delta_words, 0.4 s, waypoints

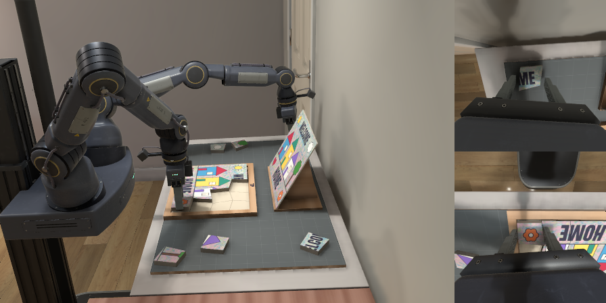R -175 652 1190, 0 100 0, -8 0 100, 54. L 205 649 1629, 15 99 -2, -16 0 -99, 60. Base. Camera 697, -2 39 92, 100 6 0

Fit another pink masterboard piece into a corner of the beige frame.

R left 1 down 3 cw 1 open 15 L down 1 tipaway 0 B500500500
